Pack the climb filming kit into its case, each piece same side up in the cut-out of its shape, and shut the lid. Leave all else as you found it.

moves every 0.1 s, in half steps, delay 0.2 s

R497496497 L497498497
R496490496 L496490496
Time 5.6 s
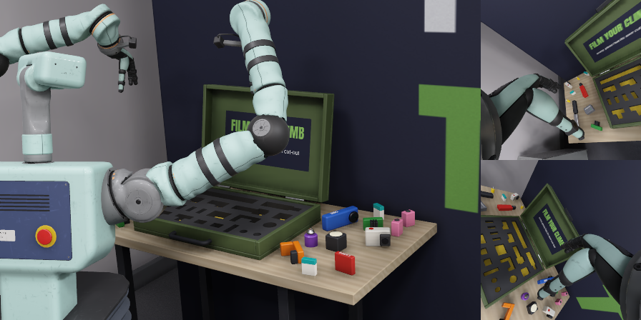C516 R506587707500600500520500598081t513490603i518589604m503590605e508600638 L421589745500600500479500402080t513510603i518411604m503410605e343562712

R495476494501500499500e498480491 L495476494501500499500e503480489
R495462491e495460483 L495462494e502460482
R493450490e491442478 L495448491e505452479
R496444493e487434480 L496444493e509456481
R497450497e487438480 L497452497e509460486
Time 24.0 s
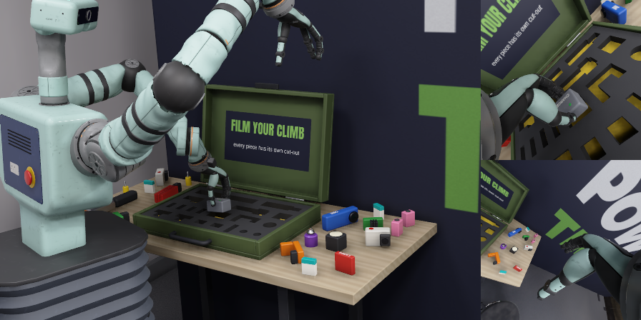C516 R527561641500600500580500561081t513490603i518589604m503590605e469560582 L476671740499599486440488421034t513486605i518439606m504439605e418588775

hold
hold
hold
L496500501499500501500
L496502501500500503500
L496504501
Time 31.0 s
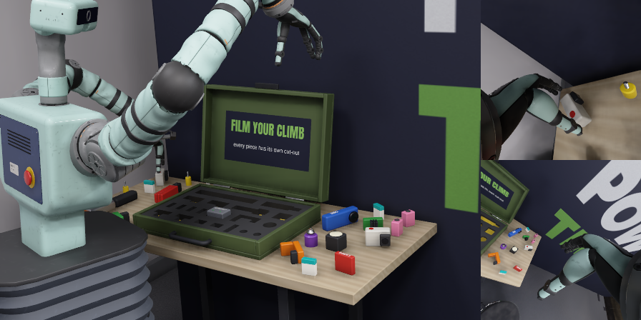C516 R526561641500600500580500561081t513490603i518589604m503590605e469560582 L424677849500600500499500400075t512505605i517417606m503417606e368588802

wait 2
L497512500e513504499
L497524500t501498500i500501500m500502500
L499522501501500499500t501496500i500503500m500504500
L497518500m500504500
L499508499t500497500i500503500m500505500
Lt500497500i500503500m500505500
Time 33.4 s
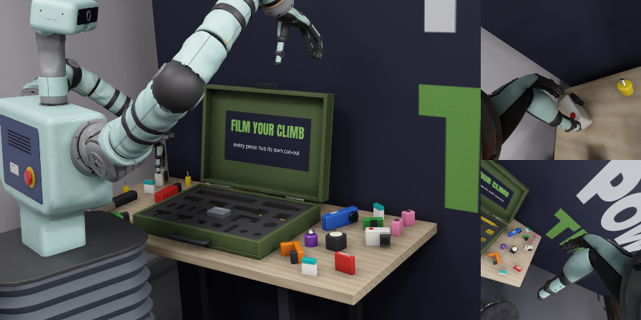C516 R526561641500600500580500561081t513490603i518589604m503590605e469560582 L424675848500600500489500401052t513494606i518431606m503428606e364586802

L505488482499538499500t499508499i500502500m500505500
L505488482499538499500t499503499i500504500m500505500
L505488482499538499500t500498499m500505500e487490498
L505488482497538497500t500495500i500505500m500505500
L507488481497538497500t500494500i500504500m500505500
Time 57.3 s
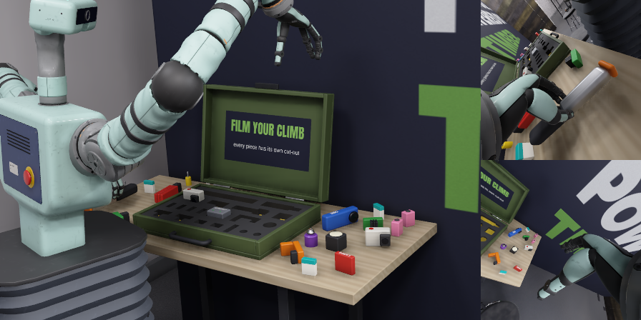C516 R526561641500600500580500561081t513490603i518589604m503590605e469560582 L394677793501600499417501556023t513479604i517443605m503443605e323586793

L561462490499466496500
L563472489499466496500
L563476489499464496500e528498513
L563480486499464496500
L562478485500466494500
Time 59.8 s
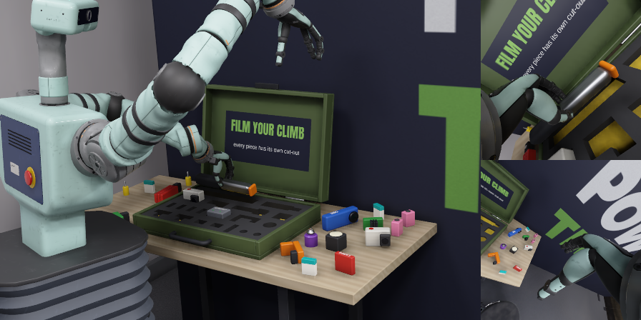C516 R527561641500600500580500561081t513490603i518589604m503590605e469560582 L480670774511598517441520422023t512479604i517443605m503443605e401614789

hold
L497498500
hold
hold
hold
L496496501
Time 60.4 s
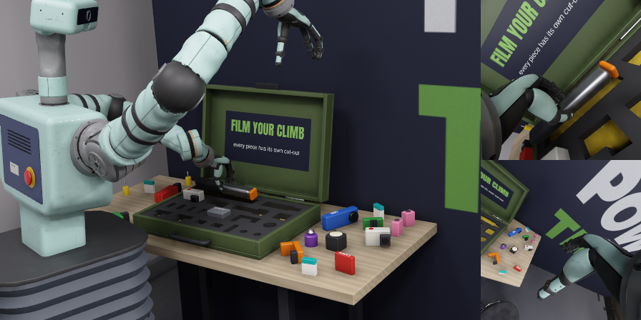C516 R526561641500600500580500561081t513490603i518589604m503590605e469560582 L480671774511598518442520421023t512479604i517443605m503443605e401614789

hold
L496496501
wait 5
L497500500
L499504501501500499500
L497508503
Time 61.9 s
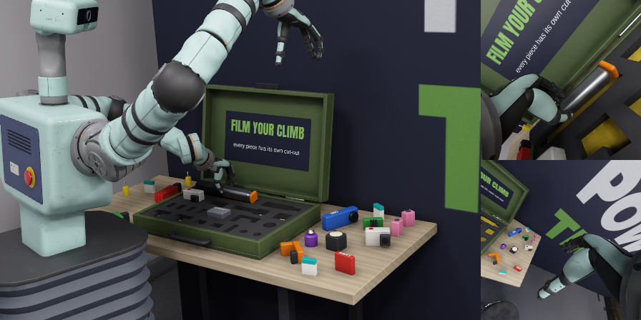C516 R526561641500600500580500561081t513490603i518589604m503590605e469560582 L480674774511598518442521422023t512479604i517443605m503443605e401615789

L494502500
hold
L494494497
L493494495497500503500
L499498501487500509500
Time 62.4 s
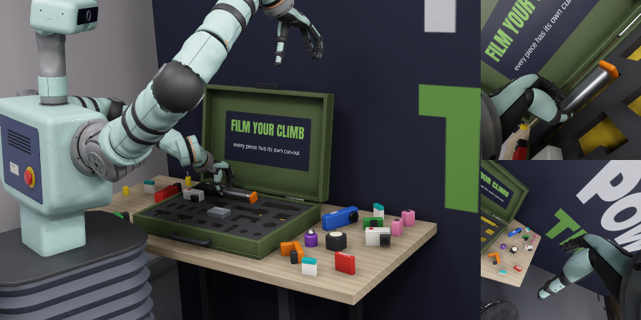C516 R526561641500600500580500561081t513490603i518589604m503590605e469560582 L479675774513598517442522421023t512479604i517443605m503443605e400616789

L502502509478500515500
L502504509478500515500
L501506507484500512500
L501508504491500508500
L499508501
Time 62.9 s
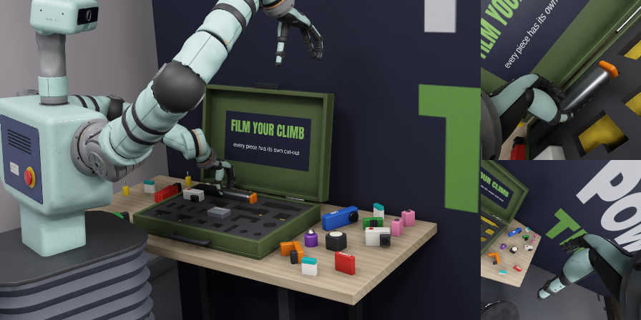C516 R526561641500600500580500561081t513490603i518589604m503590605e469560582 L480676775503600502441504419023t512479604i517443605m503443605e400615790

hold
hold
L497498500t501482495i500513496m500506498
Lt500494499i500504499m500502500
Lt500501500i500499500m500499500
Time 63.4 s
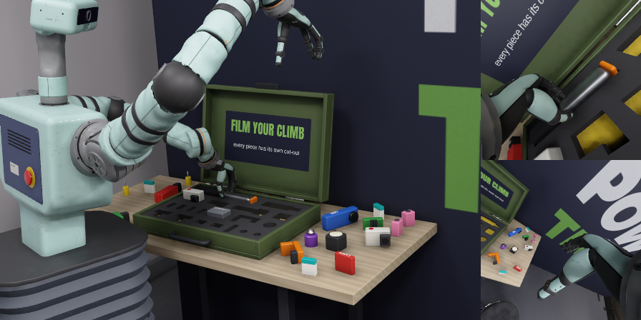C516 R526561641500600500580500561081t513490603i518589604m503590605e469560582 L480678775501600500441500419023t512479604i517443605m503443605e400616789

Lt500501500i500498500m500499500
Lt500501500i500498500m500498500
Lt500502500i500498500m500498500
Lt500505500i500495500m500495500
Lt501505500i500495500
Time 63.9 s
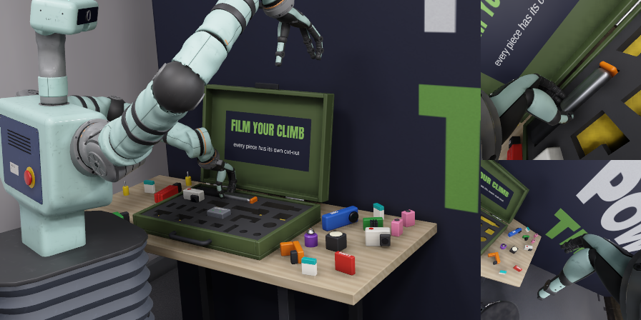C516 R526561641500600500580500561081t513490603i518589604m503590605e469560582 L480678775501600500441500419028t511481605i517441606m503441605e400616789

Li500495500
Lt502503500i501497500
L497494500t501501500m501499500
L497474500t500499500i501500500
L496452501t500496500i500503500m500503500
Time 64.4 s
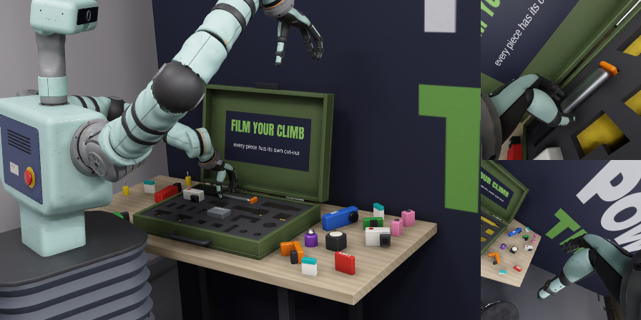C516 R526561641500600500580500561081t513490603i518589604m503590605e469560582 L480678775500600500441500419038t513486604i518435606m503436605e400616789

L484448506t500495500i500505500m500505500
L470456514t500495500i500506500m500505500
L449466524500498500500i500503499m500501499e458470528
L432472535t500488498i499507499m500503499
L417482543500496500500t500499500i500502500m500501500
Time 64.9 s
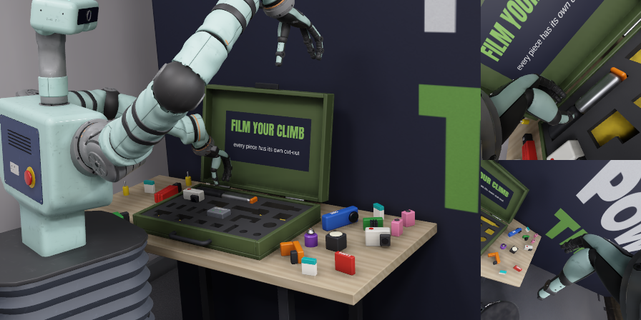C516 R527561641500600500580500561081t513490603i518589604m503590605e469560582 L474667778501600500441501419028t513481605i518441605m503441605e394608794

L410492547t501492498i500506499m500504500
L410498549499496501500t500504501i500498501m500500501
L408502551
L410506552499496501500
L411510554i500498500m500499500
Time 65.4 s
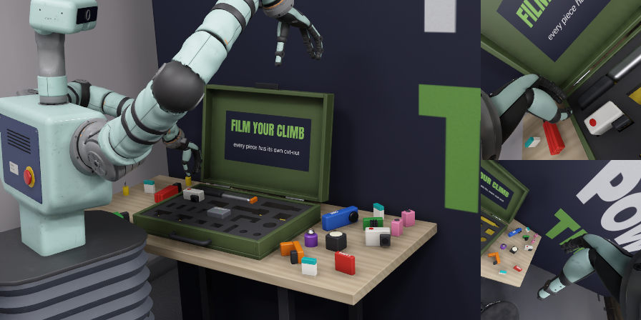C516 R526561641500600500580500561081t513490603i518589604m503590605e469560582 L450665791501600500444501417022t513477604i518443606m503442605e370603803

L414512557501496501500
L415512558501494501500t500501500
L421514561
L425514566500494500500e437474487
L436514569500492500500e454478488
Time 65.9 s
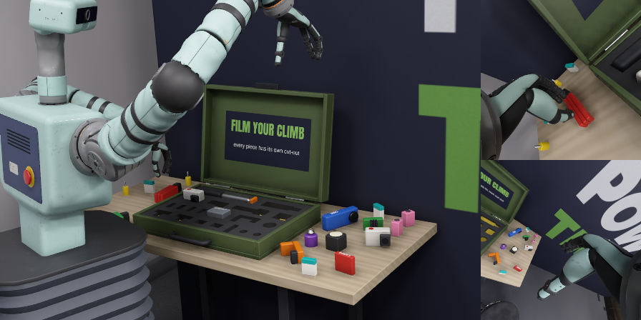C516 R526561641500600500580500561081t513490603i518589604m503590605e469560582 L426669807501600500447500415026t513480605i518441606m503441605e345598802

L450518567500494503500e468488491
L472520561500494503500
L490520552500494500500
L501520534501496499500
L505516517
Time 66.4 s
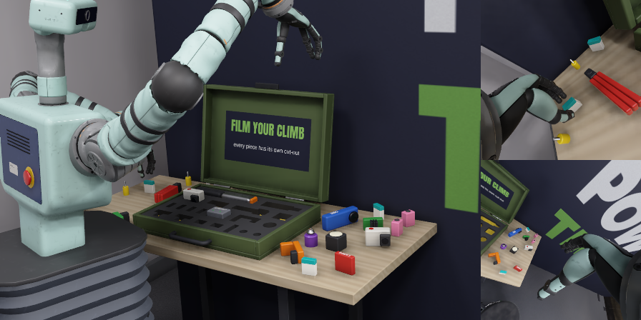C516 R526561641500600500580500561081t513490603i518589604m503590605e469560582 L416675824500600499452499412026t513480605i518441606m503441605e338596800

L503508506500498500500
hold
hold
hold
hold
L501498499
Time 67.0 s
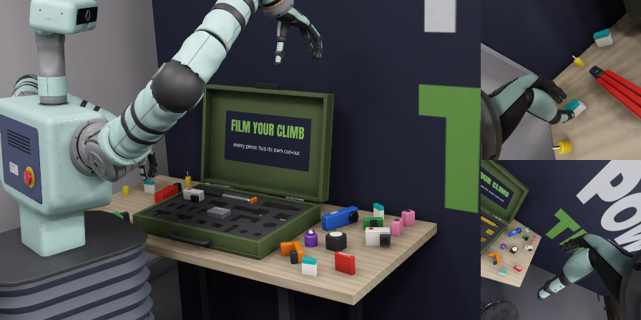C516 R526561641500600500580500561081t513490603i518589604m503590605e469560582 L416677827500600499453500412026t513480605i518441606m503441605e339598801

hold
hold
L499496499
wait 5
L500510500
L501520501t500496500i500504500m500503500
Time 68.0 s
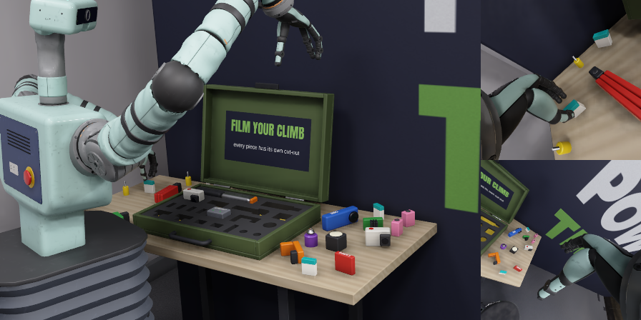C516 R526561641500600500580500561081t513490603i518589604m503590605e469560582 L417677827500600499453500412026t513480605i518441606m503441605e340598801

L499522501t500494500i500506500m500505500
L497518500i500506500m500505500
L499508499t500495500i500506500m500506500
Lt500495500i500506500m500506500
Lt500495500i500506500m500506500
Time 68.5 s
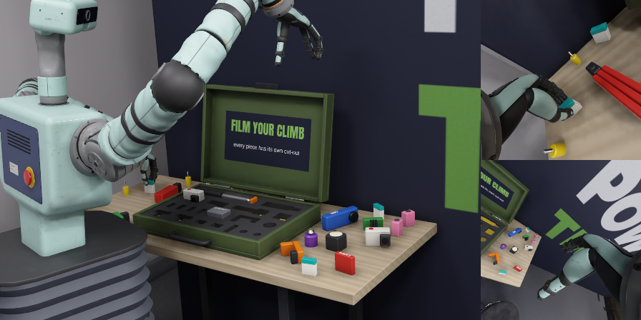C516 R526561641500600500580500561081t513490603i518589604m503590605e469560582 L417682827500600499453499412015t513475605i518447606m503446606e341601801

Lt500500499i500504500m500506500
Lt500494498i500504498m500502499
Lt501488496i500507497m500502498
Lt501483494i500508496m500502497
Lt501484495m500503498
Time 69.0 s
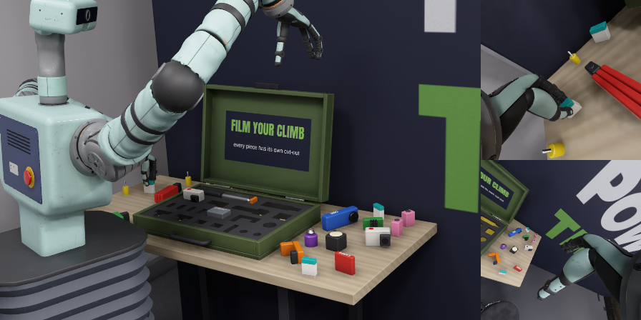C516 R526561641500600500580500561081t513490603i518589604m503590605e469560582 L417682827500600499453500412009t513474605i518452606m503451606e341601801

Li499509497m500505498
Lt502486496
L499494499
L499484499
L500472497
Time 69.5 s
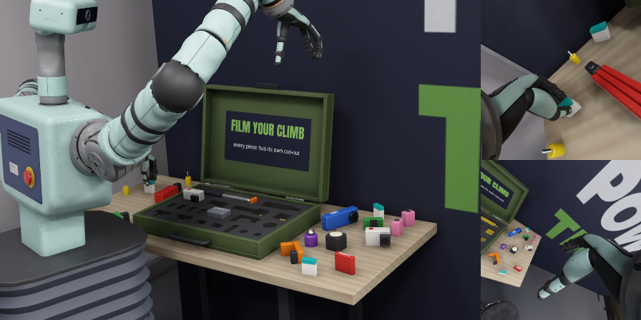C516 R526561641500600500580500561081t513490603i518589604m503590605e469560582 L417682827500600499453500412008t513471604i518451606m503450605e341601801

L504460486500508500500
L508452474499520501500
L512456462496530501500
L516462455494534500500
L516470453494536503500
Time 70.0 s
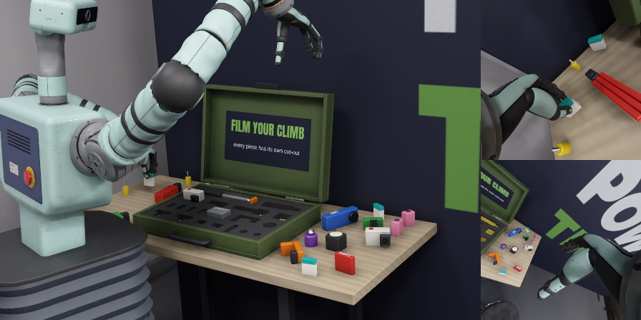C516 R526561641500600500580500561081t513490603i518589604m503590605e469560582 L419673823500600499445499417008t513471605i518451606m503450605e338595800

L516476453494536503500
L518484451494536503500
L519488453494536503500
L518490451494536503500
L516490453494536503500e515494505
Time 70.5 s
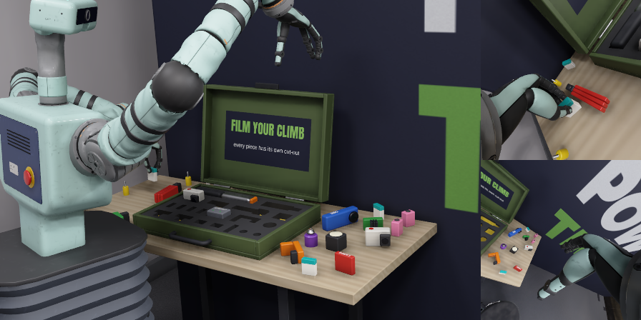C516 R526561641500600500580500561081t513490603i518589604m503590605e469560582 L424667810496600495420494441008t513471605i518451606m503450605e338593800

L516490453497536503500e515494505
L516492453497536503500e521498505
L518492451496536504500
L518490451496538504500
L516490453496536504500
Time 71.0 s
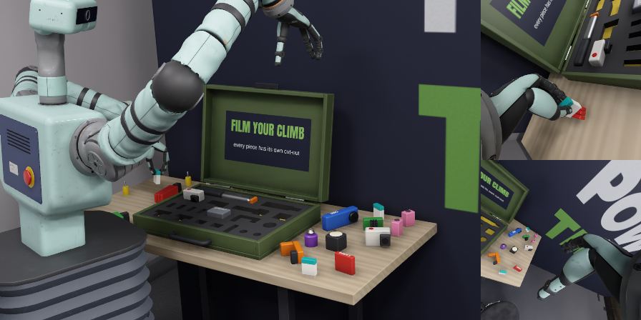C516 R526561641500600500580500561081t513490603i518589604m503590605e469560582 L428666798491599494405490469008t513471605i518451606m503450605e342592801

L516490453497536506500
L518490451498536504500
L518490451498536504500
L517492450497536506500
L518492451497536506500
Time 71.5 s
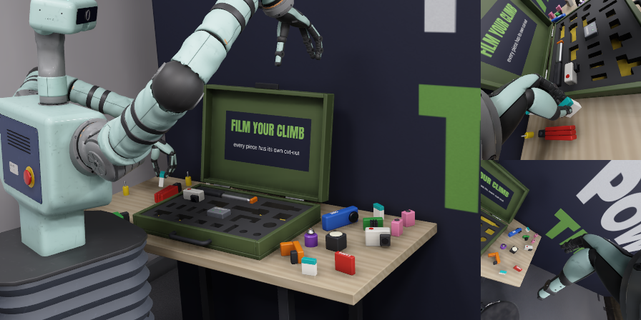C516 R526561641500600500580500561081t513490603i518589604m503590605e469560582 L434664783484599496402485508008t513471605i518451606m503450605e351593803

L516494453500536506500
L516498453500536506500
L515504451500536506500
L516508453500534503500
L513518461500528503500
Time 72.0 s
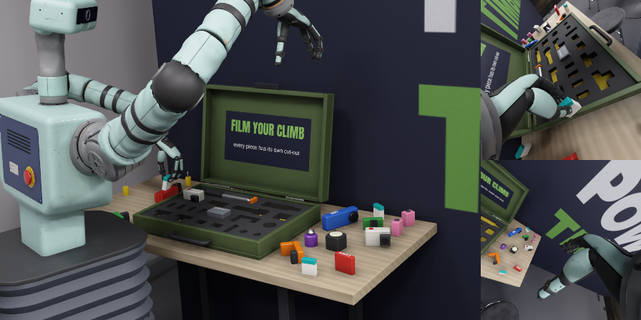C516 R526561641500600500580500561081t513490603i518589604m503590605e469560582 L439663770478598501411479542008t513471605i518451606m503450605e364596803

L508524474500520503500
L502522487
L497516497500502500500
L496508498
hold
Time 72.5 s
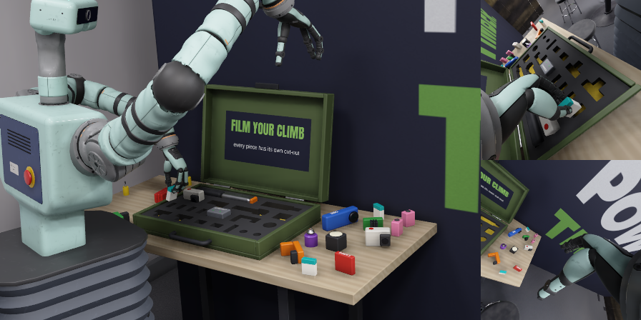C516 R527561641500600500580500561081t513490603i518589604m503590605e469560582 L442669763476597506422477558008t513471605i518451606m503450605e371601802

L497498500
hold
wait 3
L496496501
hold
Li499511496m501505498
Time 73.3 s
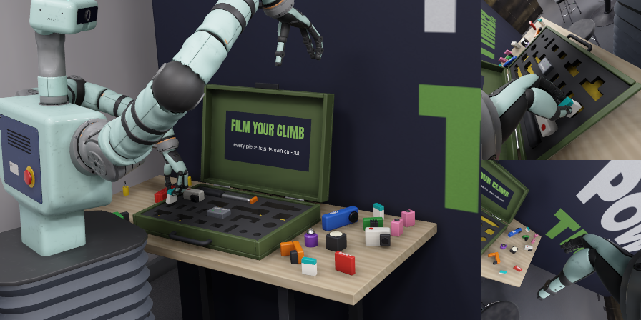C516 R526561641500600500580500561081t513490603i518589604m503590605e469560582 L442670763476597506422477558008t513471605i518451606m503450605e371601802

hold
hold
hold
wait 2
L497502500499502499500
L497504500496502498500
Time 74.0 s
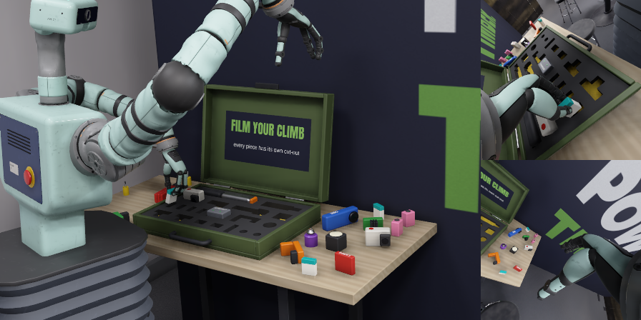C516 R526561641500600500580500561081t513490603i518589604m503590605e469560582 L442670763476597506422477558008t513472605i518451606m504450605e371601803

L499506499
L499506499
L500502500
L501500501500500497500
L494502503496500487500
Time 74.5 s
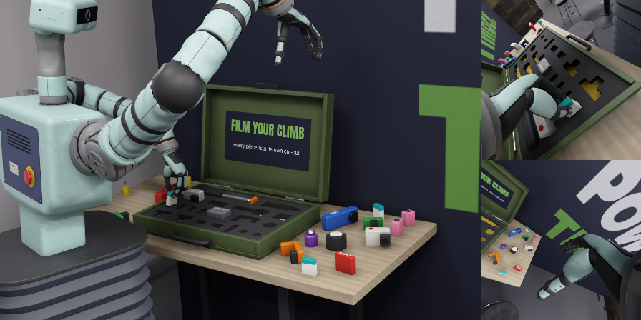C516 R526561641500600500580500561081t513490603i518589604m503590605e469560582 L442671763477597504422479559008t513472605i518451606m504450605e371603802

L484506503493500474500
L481510503492500470500
L483512502494500473500
L489512502497500481500
L494510500496500490500
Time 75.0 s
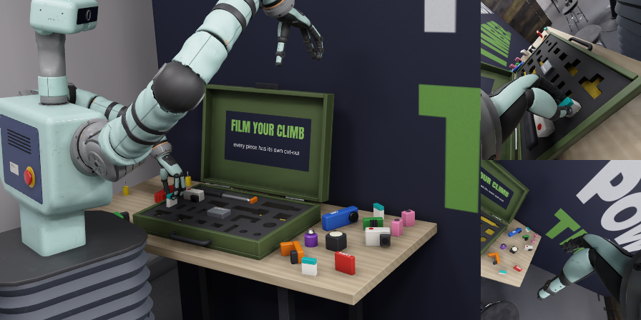C516 R526561641500600500580500561081t513490603i518589604m503590605e469560582 L440674763495600500420496559008t513472605i518451606m504451605e359607803

L497504500
hold
hold
L497498500
Lt501489496i500508497m500503498
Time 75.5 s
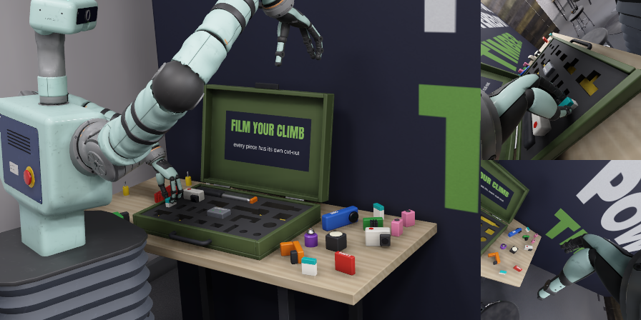C516 R526561641500600500580500561081t513490603i518589604m503590605e469560582 L440676763502600498420503559008t513472605i518451606m504451605e357608803

Lt500496499i500503499m500501499
Lt500501500i500499500m500499500
Lt500501500m500499500
Lt500502500i500498500m500498500
Lt500502500i500498500m500497500
Lt500504500i500494500m500496500
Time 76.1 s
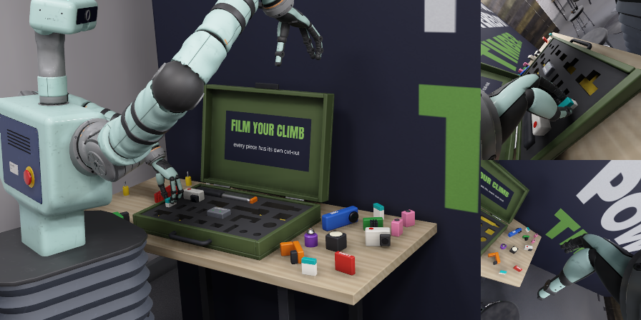C516 R526561641500600500580500561081t513490603i518589604m503590605e469560582 L440676763502600498420503559012t513474605i518450606m504449605e357608803

Lt500502500i500496500
hold
hold
L499494499
L499472499
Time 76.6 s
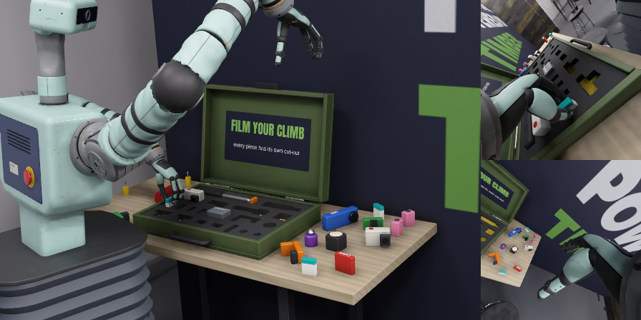C516 R526561641500600500580500561081t513490603i518589604m503590605e469560582 L440676763502600498420503559019t513477605i518445606m504445605e357608803

L497450503t500501500i500499500m500499500
L491454514499498499500t500503500i500497500m500496500
L483468529500494500500
L473482551500492500500
L467488571500488500500
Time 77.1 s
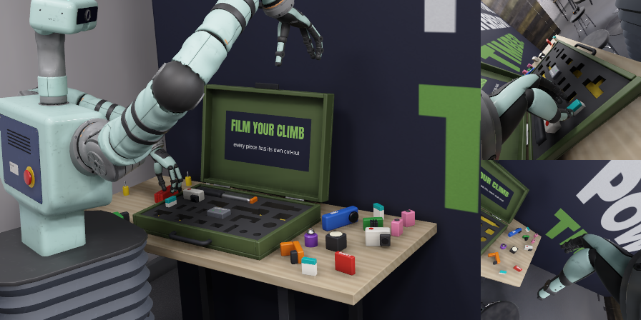C516 R526561641500600500580500561081t513490603i518589604m503590605e469560582 L438667767502600498418503558024t512479605i518443606m504442605e353602803

L463496587500484500500
L463504599501482501500
L468506602501482501500
L478506604501480501500e486492496
L489506604503476500500
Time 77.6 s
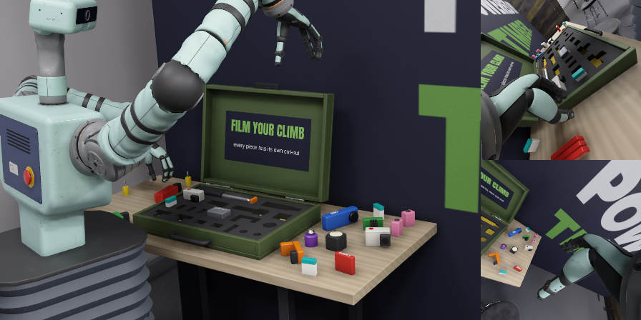C516 R526561641500600500580500561081t513490603i518589604m503590605e469560582 L429667791502600498411502545025t512479605i518442606m504441605e340599801

L505506604503472500500
L526506598501470501500
L548506589501468501500
L572506570503468500500
L590508551503470500500
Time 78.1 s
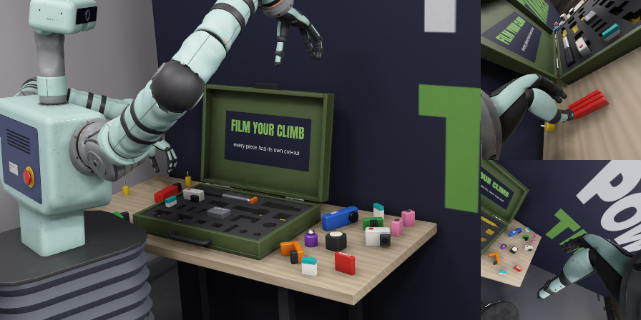C516 R526561641500600500580500561081t513490603i518589604m503590605e469560582 L432669817501600498403501523025t512479605i518442606m504441605e343601802

L596510532504474502500
L593512516504478502500e596512496
L578512505503482500500
L562514500501488499500
L543518496501492499500
